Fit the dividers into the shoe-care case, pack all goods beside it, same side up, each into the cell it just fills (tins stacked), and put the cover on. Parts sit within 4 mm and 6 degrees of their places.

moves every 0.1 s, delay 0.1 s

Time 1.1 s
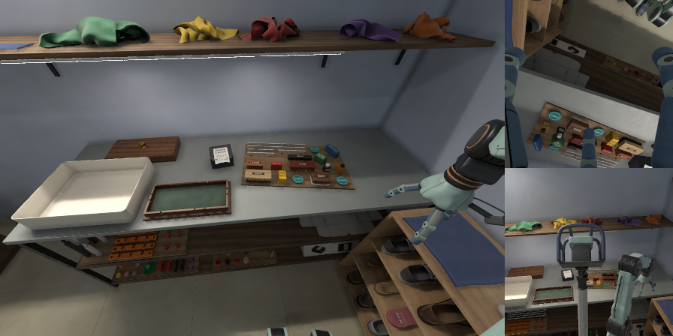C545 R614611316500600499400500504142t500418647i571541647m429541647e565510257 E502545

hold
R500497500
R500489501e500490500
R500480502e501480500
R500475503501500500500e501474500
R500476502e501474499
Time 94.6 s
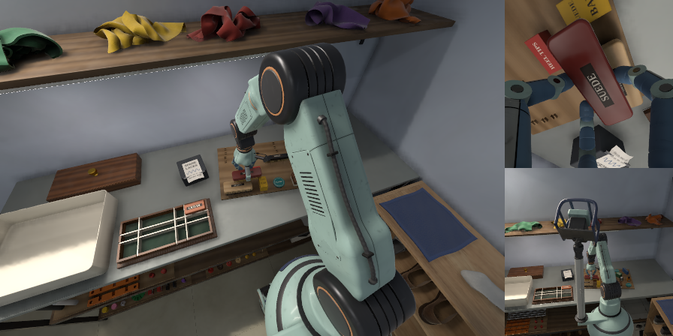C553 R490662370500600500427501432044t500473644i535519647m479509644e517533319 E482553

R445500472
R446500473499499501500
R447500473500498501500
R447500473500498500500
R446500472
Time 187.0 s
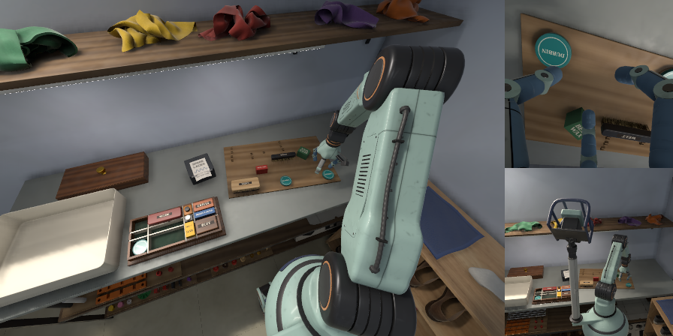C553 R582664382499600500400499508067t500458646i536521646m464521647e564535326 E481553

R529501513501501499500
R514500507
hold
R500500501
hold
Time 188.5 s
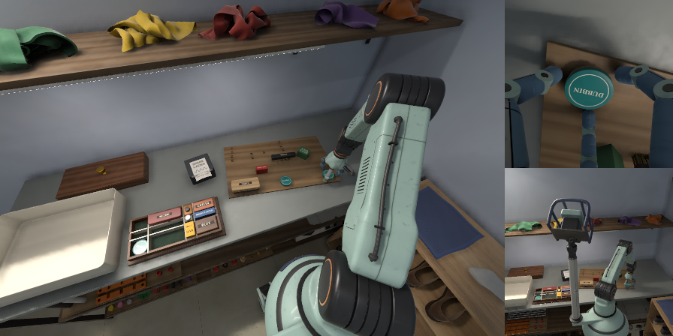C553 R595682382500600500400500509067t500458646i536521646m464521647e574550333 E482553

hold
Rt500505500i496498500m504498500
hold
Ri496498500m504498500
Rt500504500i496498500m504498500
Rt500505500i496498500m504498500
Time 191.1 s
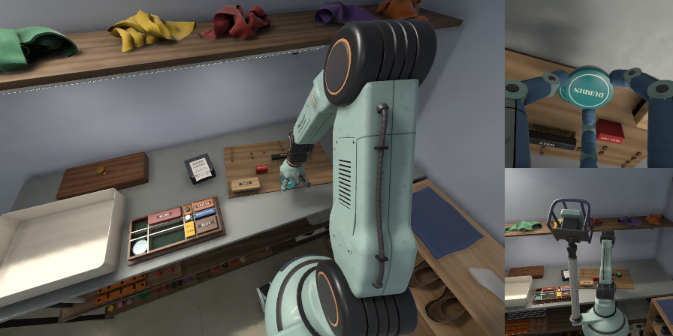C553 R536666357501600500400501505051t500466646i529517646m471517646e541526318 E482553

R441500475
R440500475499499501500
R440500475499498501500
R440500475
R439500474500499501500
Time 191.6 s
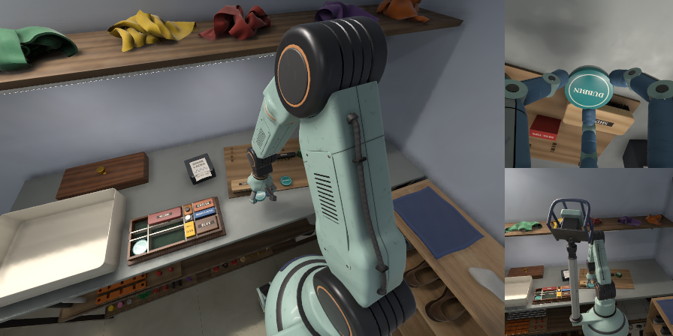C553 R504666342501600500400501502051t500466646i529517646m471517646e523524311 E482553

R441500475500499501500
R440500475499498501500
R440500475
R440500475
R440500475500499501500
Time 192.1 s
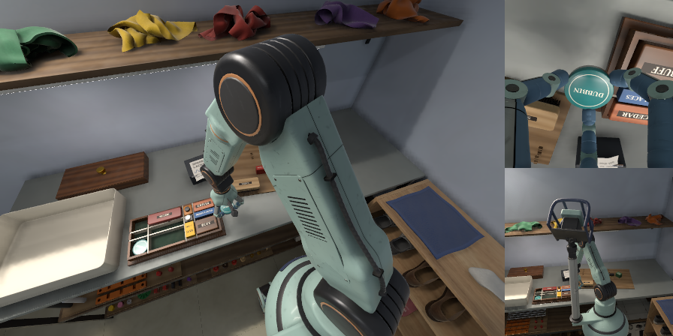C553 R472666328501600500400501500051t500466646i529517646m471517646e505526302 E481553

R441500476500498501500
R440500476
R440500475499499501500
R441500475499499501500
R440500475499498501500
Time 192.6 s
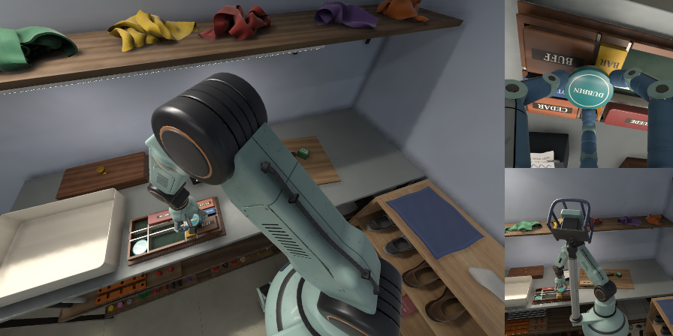C553 R440666315501600500400501498051t500466646i529517646m471517646e489533293 E482553

R441500475
R442500475500499501500
R442500475500499501500
R445500477500499501500
R452500480500499501500
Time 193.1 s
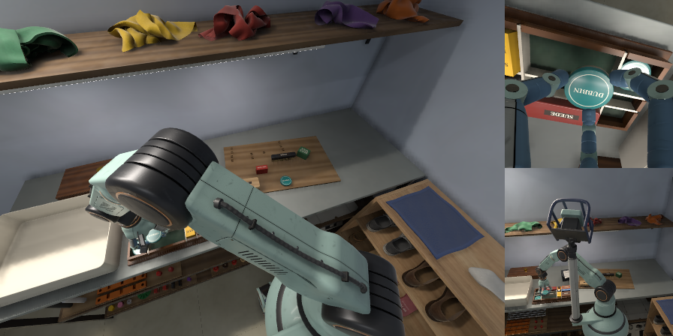C553 R408666301501600500400501496051t500466646i529517646m471517646e473546284 E482553

R463500484500499501500
R478500490
R492500497
hold
R500499501
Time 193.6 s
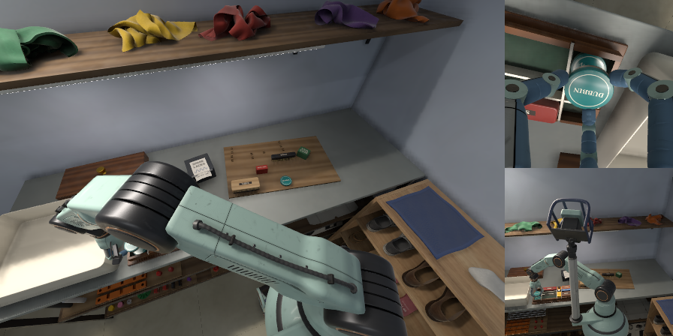C553 R394666295500600500400501495051t500466646i529517646m471517646e466557279 E482553

hold
R500503500
R500510500
R499514501
R499515501
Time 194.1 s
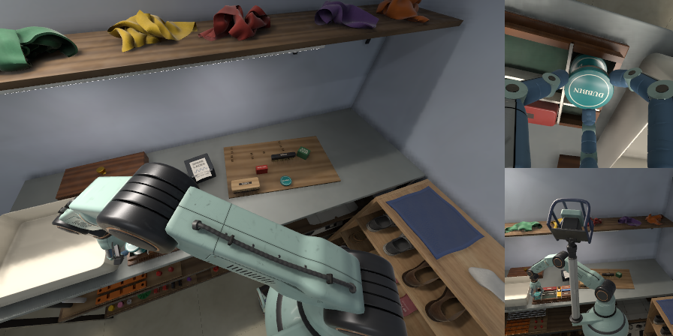C553 R394669295500600500400500495051t500466646i529517646m471517646e465558279 E481553

R500512500
hold
hold
R500500500
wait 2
R500501500
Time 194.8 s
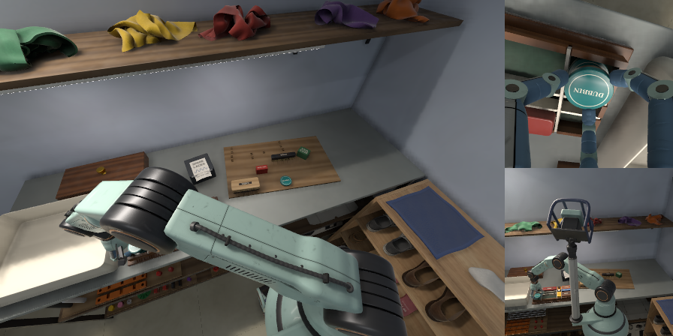C553 R394673295500600500400500495051t500466646i529517646m471517646e464561280 E481553

R500502500500500499500i486491495m514491495
R500502500
R500503500
R500504500
R500503500
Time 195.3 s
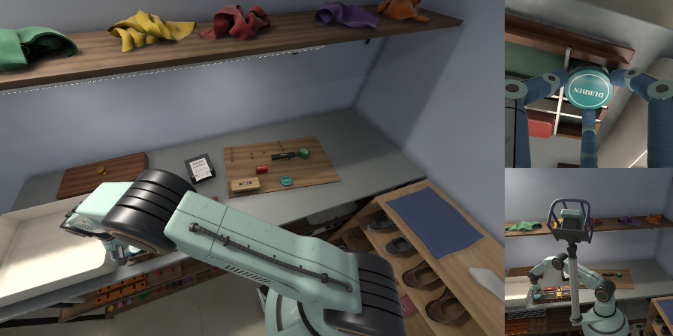C553 R394674295501600500400501495051t500466646i529517646m471517646e463562280 E482553

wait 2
Rt500509498i489493497m510493497
Rt500503499i496498499m504498499
Rt500499500i501501500m499501500
Rt500497500i502501500m498501500
Rt500498500
hold
R500499500t500496500i504502500m495503500
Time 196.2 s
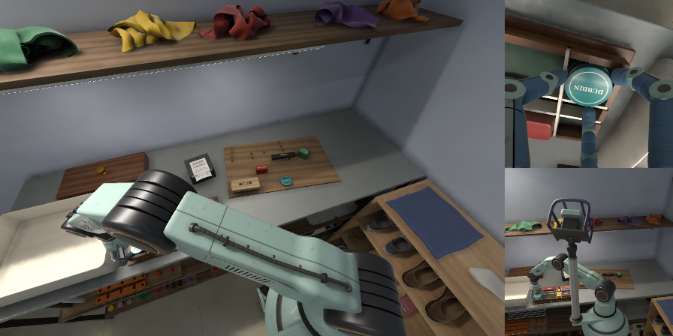C553 R394675295501600500400501495056t500463646i531518646m469518647e463563280 E481553

R500490500t500496500
R503480502
R516474512500501500500t500498500
R530476524500503500500i501501500
R540485533500504500500
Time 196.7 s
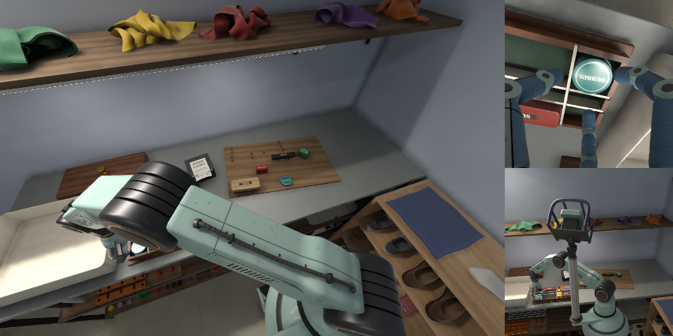C553 R397667298501600500400501496065t500459646i535520646m464520646e467556281 E482553

R546494538500504500500t500504500i496498500m504498500
R548498539500505500500
R549499540500505500500t500504500m504498500
R549499540500505499500t500504500i497498500m504498500
R549499539500505499500i497498499m504498499
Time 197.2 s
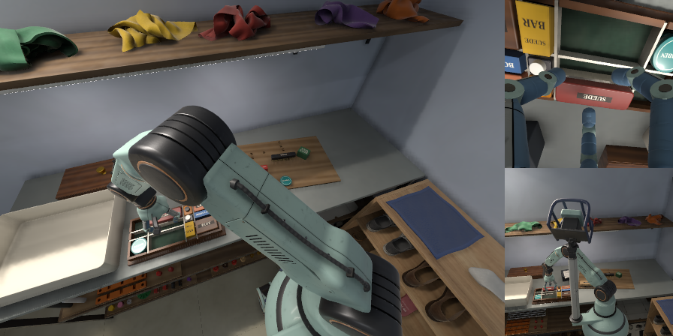C553 R421663317500600500400500504058t500462646i532519646m468519647e480541292 E482553

R547498538501504499500i498499500m502499500
R548498539501504499500t500504499i495497499m505497499
R548499539500505500500t500499500i501500501m499500500
R548499539500505500500t500504499i496497499m505497499
R549499539500505499500t500499501i502501501m498501501
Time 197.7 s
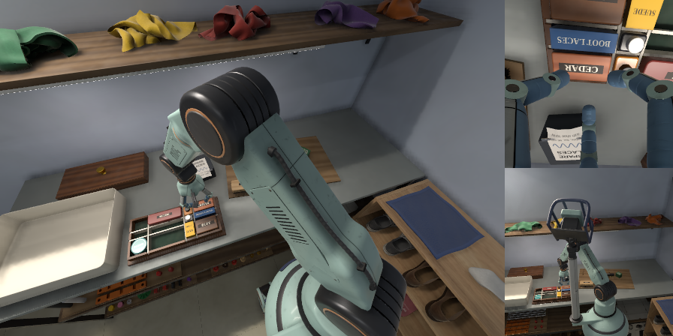C553 R447662339500600500401500513049t500467646i528516646m472516646e494535303 E481553

R548499539501505499500
R549499540501505499500
R549498540500505500500
R547498539500505500500
R548499539501504499500
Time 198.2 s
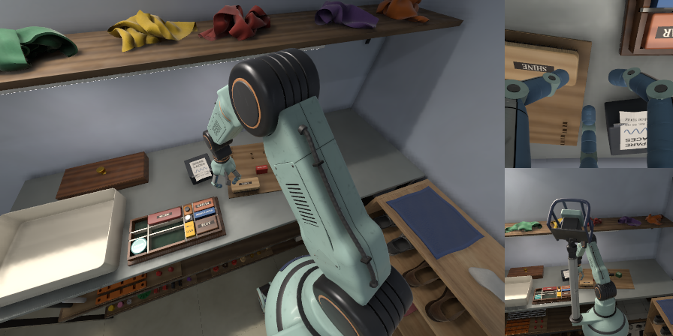C553 R474661361499600500402500522052t500466647i529517647m471517647e509533314 E481553

R548499538501504499500
R548499539500505499500
R548499539500505500500
R546499536500504500500
R536499528501503499500
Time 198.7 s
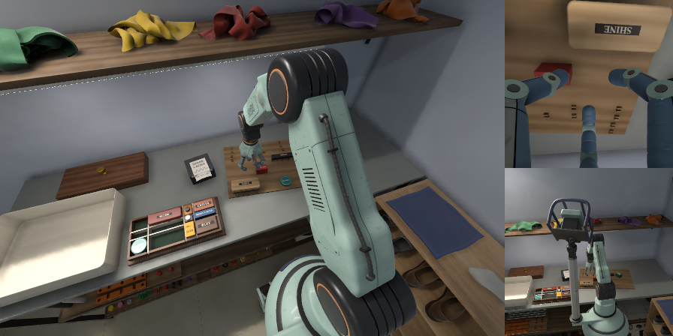C553 R500661382499600499405500530052t500466647i530517647m471517647e523537324 E481553

R523500518501503499500
R510500509
R503499503
hold
hold
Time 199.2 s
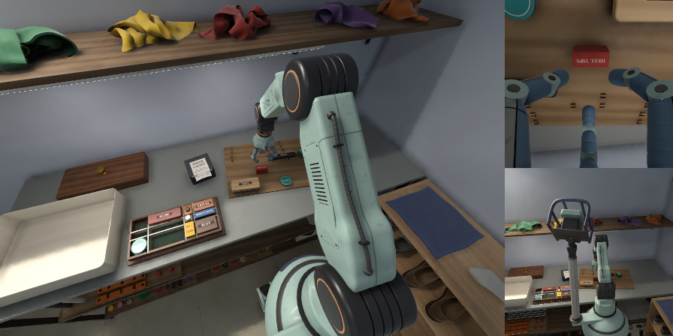C553 R512660391500600500406500534052t500466647i530517647m471517647e529539328 E481553

R499509495
R500519489
R500527487500501500500
R500531488
R500526493
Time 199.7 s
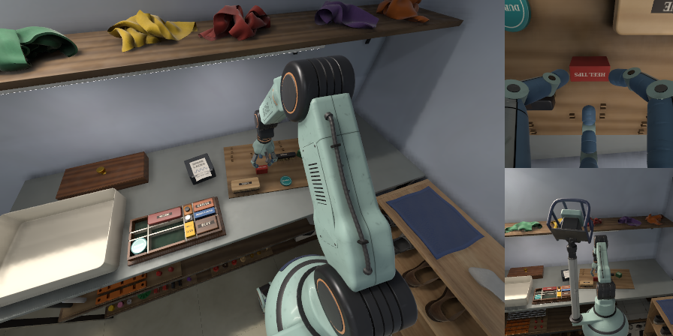C553 R512668387500600500406500535052t500466647i529517647m471517647e528541330 E481553

R501518497
R500508500
hold
hold
hold
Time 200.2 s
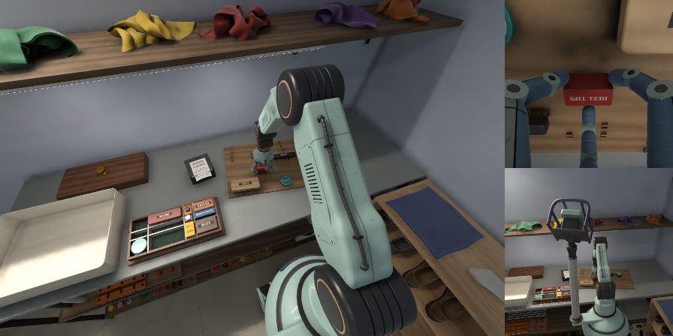C553 R512676385500600500406500535052t500466647i530517647m471517647e527546332 E481553

hold
R501500501t500505500i496498500m505497500
hold
Rt500506500i496498500m505497500
Rt500505500i496498500m505497500
Rt500505500i496497500m505497500
Rt500505500i496497500m505497500
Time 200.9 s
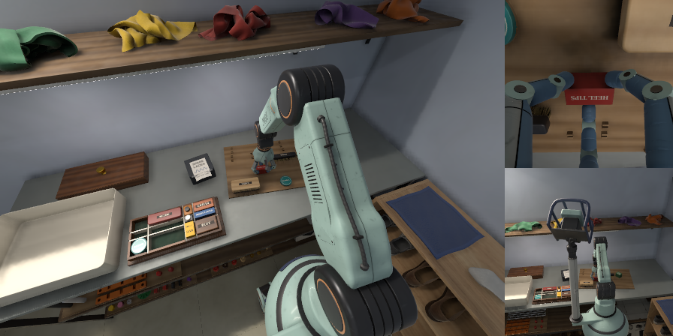C553 R512676386500600500406500535040t500473647i525515647m476514647e527546332 E481553

Rt500501500i495497500m501500500
Ri495498500
Ri494498499m500500499
Ri494498499
Ri494498499
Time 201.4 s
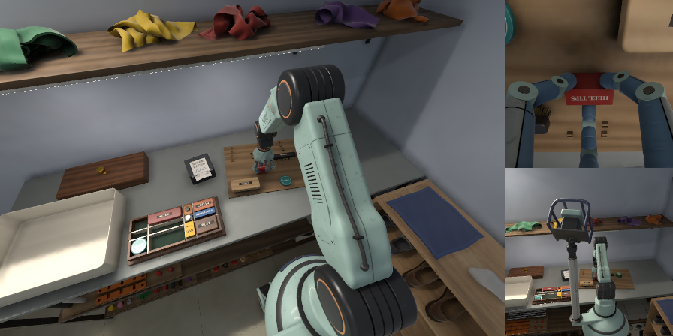C553 R512676386500600500406500535034t500475647i520511647m477513647e527546332 E481553

Rt500503499i497499499m505498499
Rt500507497i493497496m510495496
Rt500510496i489494494m514492494
R500498500t500509497i488494494m515492494
R500489500i489497496
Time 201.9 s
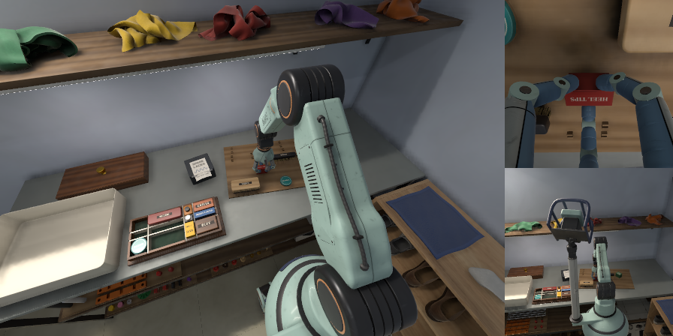C553 R512676386500600500406500535027t500479645i517507645m477513647e527546332 E481553

R499478500i491500497
R497467498i492501497m514491494
R492462494500499500500i491502497
R475473483
R457488472499499500500
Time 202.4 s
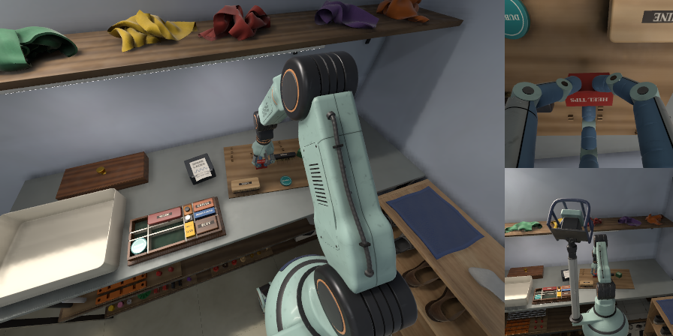C553 R510663385500600501406500535024t500481645i514505644m477513647e527537326 E481553

R449497467499498500500
R447499465500498500500
R446500464500498500500i491503497
R447500465499498501500
R446501465499498501500
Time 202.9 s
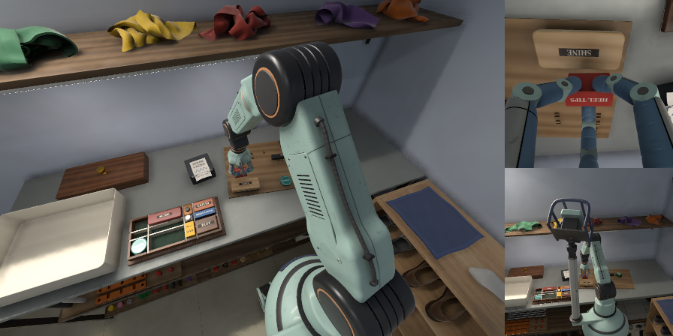C553 R484660367501600501405500532024t500482645i514505644m477513647e514532316 E482553

R446500465500498501500
R447500465500498501500
R447500464499498500500
R447500465499498500500t500504498i491504498m515490493
R447500465500498501500
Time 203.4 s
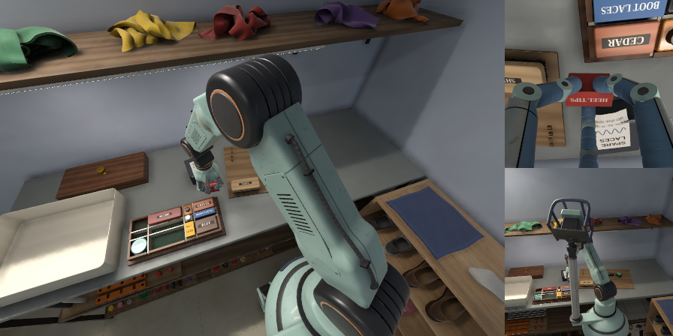C553 R455660348501600500404501528024t500482645i514506644m477513647e499534307 E481553

R447500465500498501500i492497496m515492494
R447500464499498501500
R448500465499498501500
R448500466
R447500465500498501500t500505498i492500497
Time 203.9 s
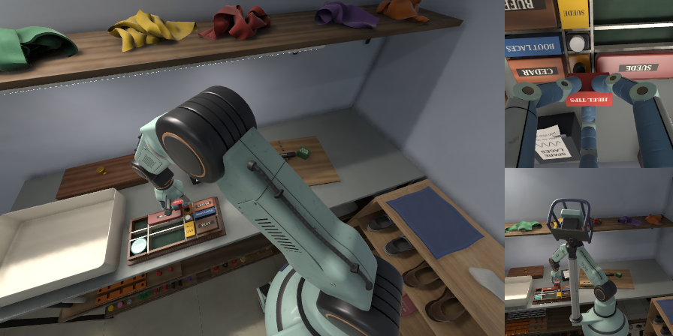C553 R426660328500600500403500525023t500482645i514504644m477513647e484540297 E482553

R447500465
R447500465500498500500i492501497m514491494
R451500468499498500500
R462500475499498501500
R475500483
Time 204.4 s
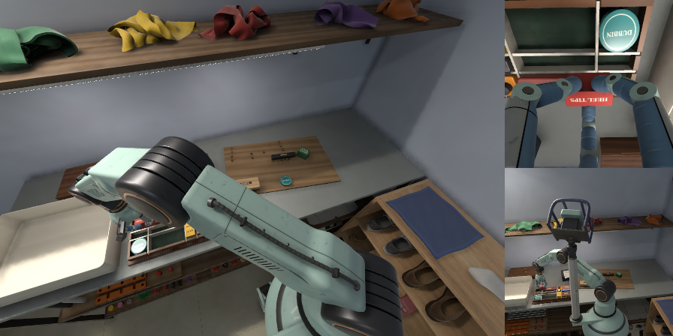C553 R397660309501600500402501521023t500482645i514504644m477513647e469554286 E481553

R488500492
hold
R499500500
R500499500
R500500500501500501500i491502497m513491494
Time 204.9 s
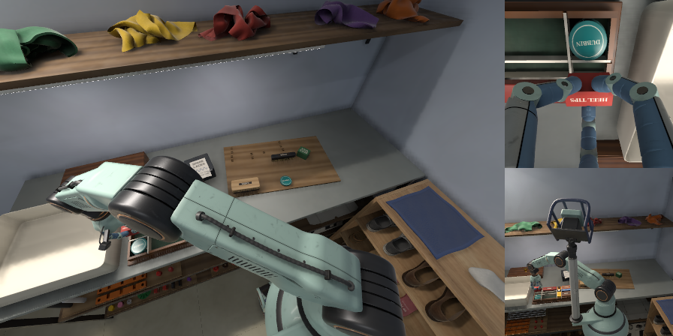C553 R390660305500600500402500520023t500482645i514504644m477513647e466559284 E481553

R500505498505500502500
R501511496508501502500
R501516497507501501500
R500516499
R500511500501500500500
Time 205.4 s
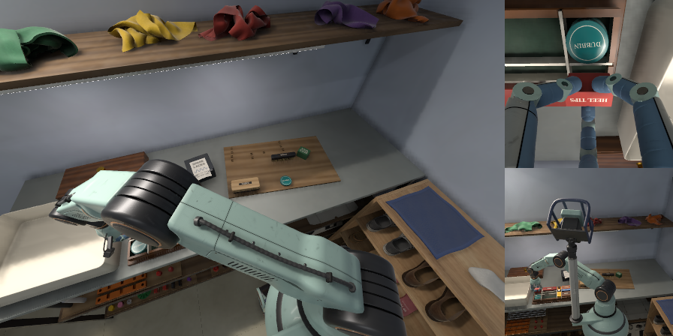C553 R391665304498600509402496521023t500482645i514505644m477512647e465558281 E481553

hold
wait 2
R500500500
hold
R501501499500499500500
R501501499500498500500
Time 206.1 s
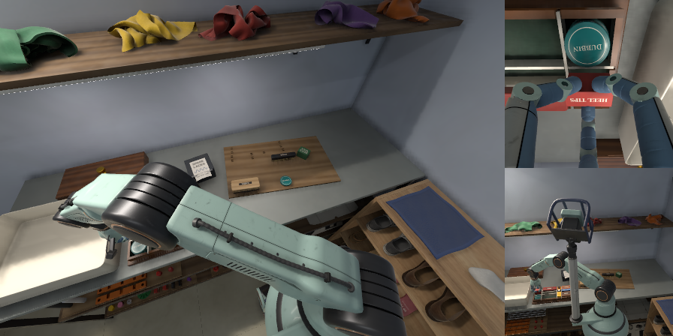C553 R391667304498600509402496521023t500482645i514505644m477512647e465559281 E481553

R500502499
R500504499
R500505500
R500505500
R500505500
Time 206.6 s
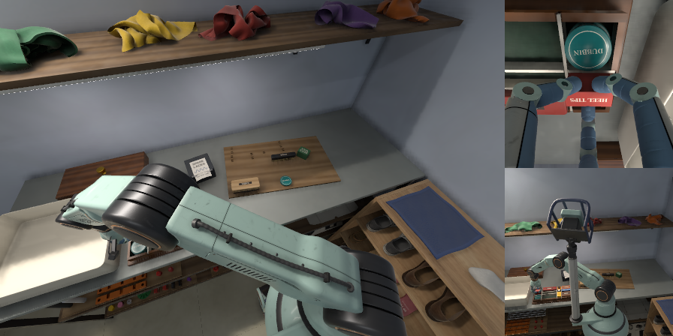C553 R391669304498600509402496519023t500482645i514505644m477512647e465560281 E481553

R500505500
R500500500i492502498m514490493
R501499500
Ri493499497m516492494
hold
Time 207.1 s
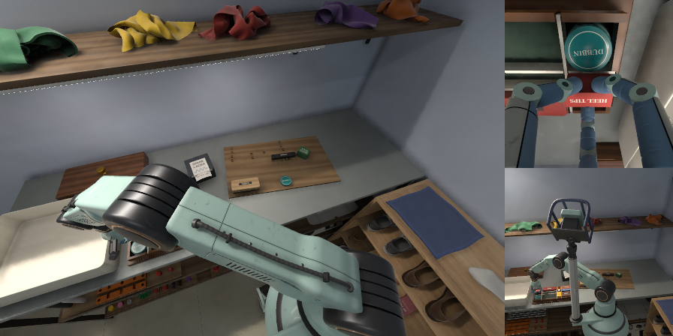C553 R391669304497600509402496519023t500483644i513505644m476512647e464560281 E482553

hold
hold
R500497501
R500494501
R500495500
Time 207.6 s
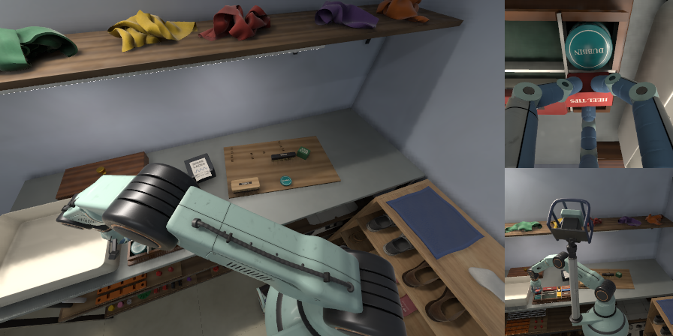C553 R391668304497600509402496519023t500483644i514504644m477513647e465560281 E482553

Ri492501497m514491494
hold
hold
R500500500501501501500
R499500500502504502500
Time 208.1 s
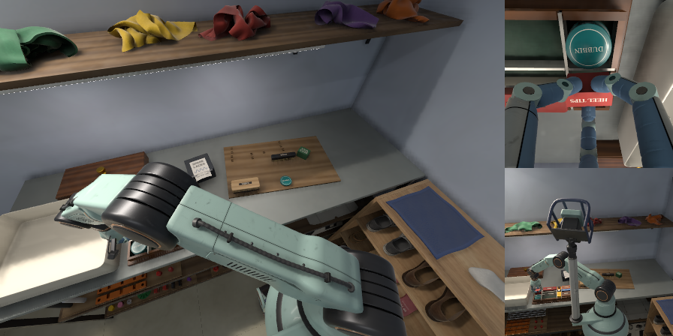C553 R391667304497600509402495520023t500483644i514504644m477513647e465559281 E481553

R498501499
R499504499501502500500
R500506500
R501505500
R501505500i491502497m513490494
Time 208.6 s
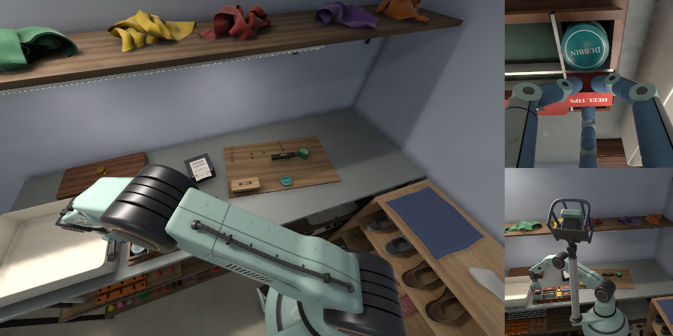C553 R390669304496599512403494523023t500483644i514504644m477513647e464560280 E482553

R501506500
R500500500
Rt500502499i493503498
hold
hold
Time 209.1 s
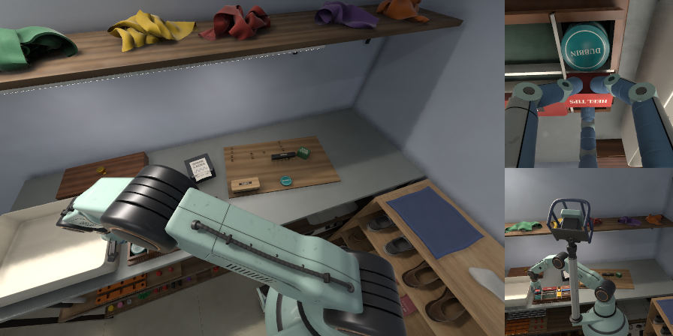C553 R390669304496599512403494523022t500483644i513503643m476512647e464560280 E482553

R501500501t500503499i493503498
hold
R500499501i494500498m516493494
R500496500
R500493500
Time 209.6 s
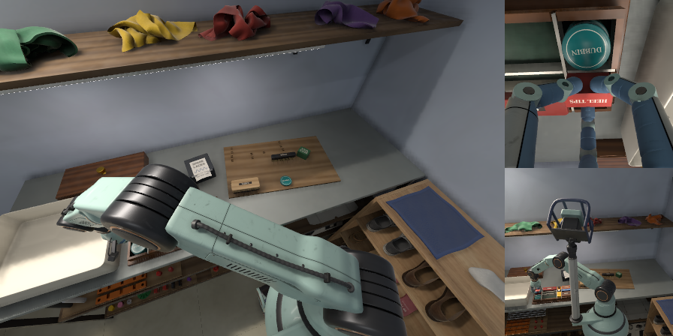C553 R391669304496599512403494524022t500483644i513503644m476513647e464560280 E481553

Ri492501497m514491494
Ri492502497
hold
hold
Rm513491494
R500500500500501502500
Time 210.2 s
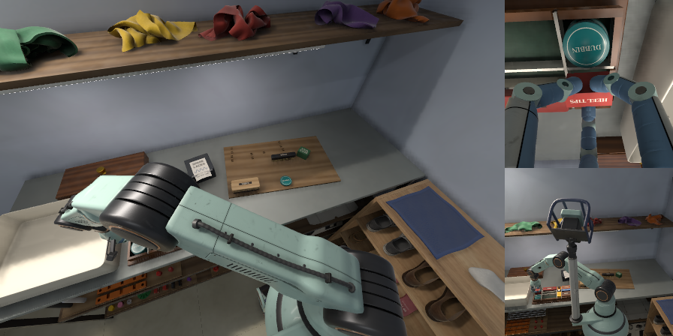C553 R391667304496599512403494524022t500483644i513502643m477513647e465559280 E482553

R500501500501501503500t500504498m513490494
R500502500501501502500
R500504500
R500505500
R500505500
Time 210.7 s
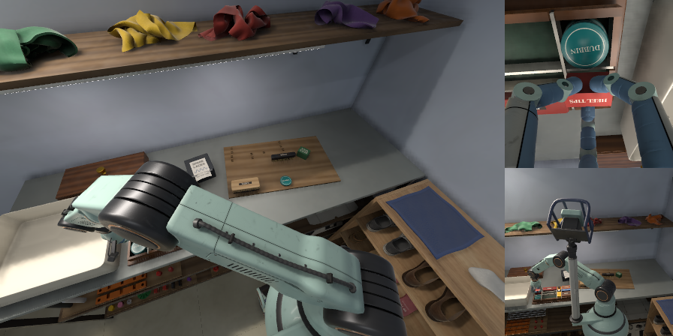C553 R391668304494599513404491525022t500483644i513502643m476512647e465558280 E481553

R500505500
R500505501i492503497
R500505500
R500505499
R500505500
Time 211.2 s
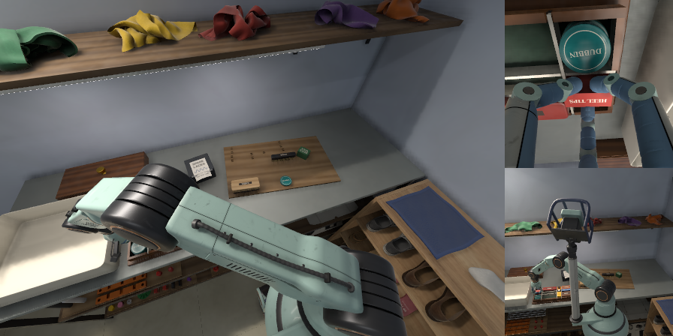C553 R391671304494599513404491525022t500483644i513503643m476512647e465560280 E481553

R500504501
R500503500
R500501500
hold
hold
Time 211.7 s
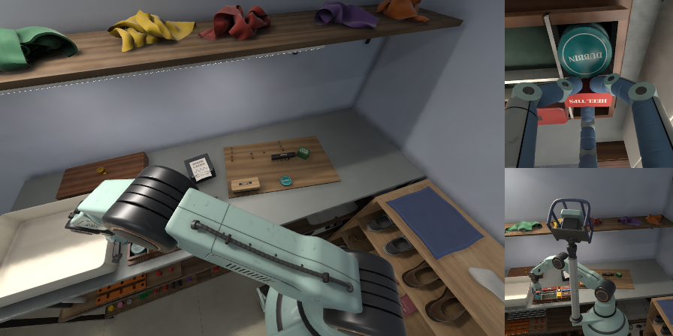C553 R391673304494599513404491525022t500483644i513503643m476512647e464561281 E481553

Rt500502499i496501499m508495497
Rt500501500i499500500m501499500
Rt500498500i502501500m498501500
Rt500496500i504502500m497502500
Rt500491500i510507501m495503499
Rt500491501i511509502m496503499
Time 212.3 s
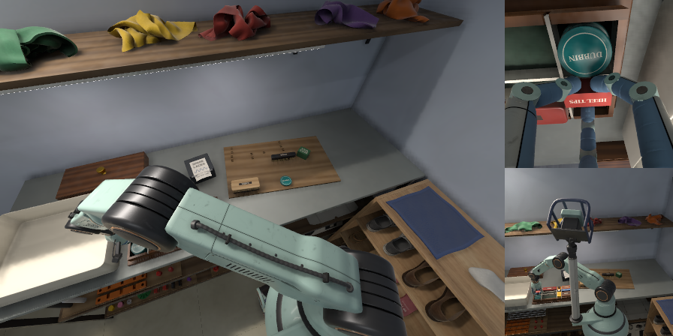C553 R391673304494599513404491525027t500481644i514503643m473514648e464561281 E481553

Rt500493502i508509503m501501500
Ri505506502m503500500
Rt500498501m503499500
hold
Ri501501500
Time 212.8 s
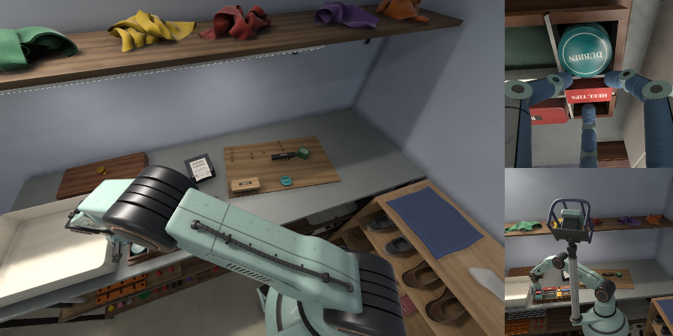C553 R391673304494599513404491525044t500471646i526514646m473515647e464561281 E481553

hold
R500495500t500496500i503503500m498502499
R500485500
R509479504500501500500m498501500
R528478513499503500500
R544484521499505500500t500491500i508504500m492504500
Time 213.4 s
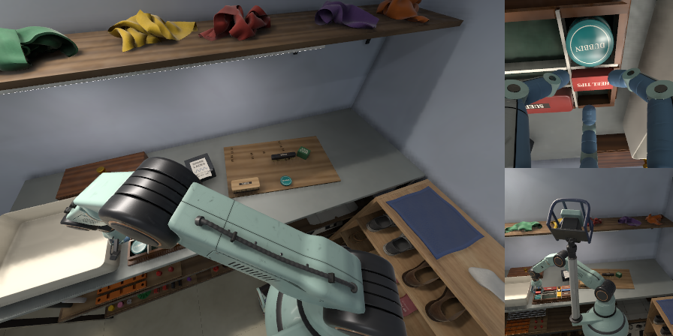C553 R394667306494599513404490526050t500467646i529517646m472517646e466556281 E481553

R552492526498506500500
R556499527498507500500
R557501527498507499500
R557500527498506499500
R557500528498506499500
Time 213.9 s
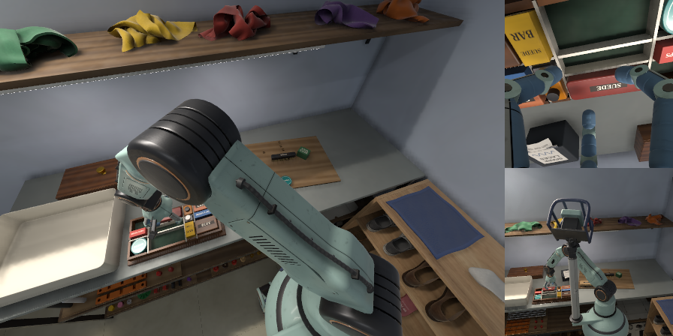C553 R423664319494599510408491537067t500458647i536521646m464521646e481539289 E481553

R558500528499507499500
R557501528499507499500
R556501528498507499500
R556500527498507499500
R558500528499507499500
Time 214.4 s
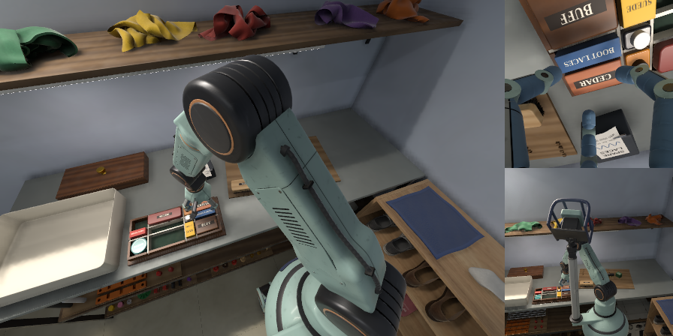C553 R454664335496600507413493549068t500458647i536521646m464521646e496531299 E481553

R556500527499506499500
R557500527498507499500
R556500528499507499500
R558501528499507499500
R557501527499506499500
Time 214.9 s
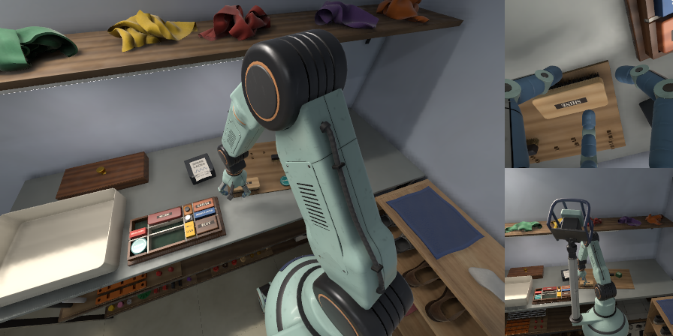C553 R486664350497600505420495560068t500458647i536521646m464521646e512527309 E482553

R557500528499506499500
R556500527499507498500
R557500527498507498500
R557501527498506499500
R556501527499506499500
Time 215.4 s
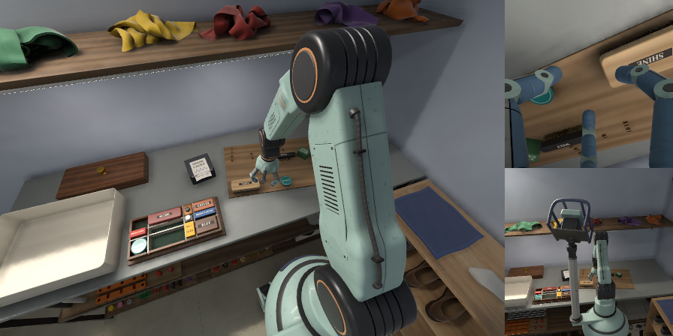C553 R517664365498600501428498570068t500458647i536521646m464521646e529527317 E482553

R556500527499507498500
R548500523499506498500
R534500517500504499500
R521500511500503499500
R509500504
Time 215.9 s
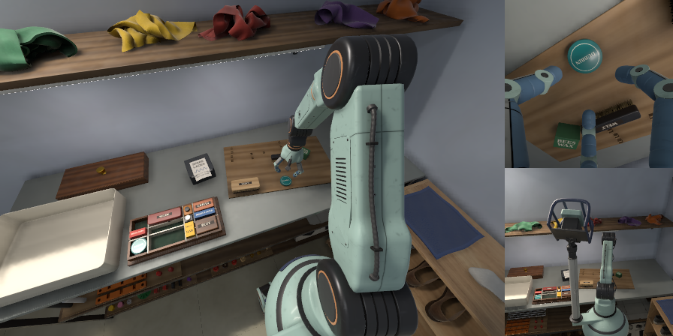C553 R542664376499600500436500577068t500458647i536521646m464521646e543531324 E481553

hold
hold
R497511496
R496523492
R495533489
